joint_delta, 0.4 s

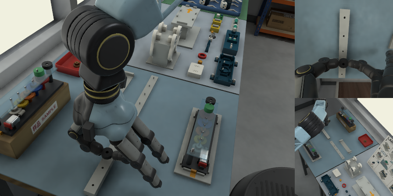R joints 10 55 51 91 -46 59 -121, 729 282 37, -3 0 -100, -100 6 3, 21, tips 0 -24 157, 30 117 163, 0 20 160, -30 118 162. Torso joints 405. Camera 595 589 502, 15 -74 -66, -96 -26 8

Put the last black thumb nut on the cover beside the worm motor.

R548447554566511518422485t500502499i500493505m500498499r500493505
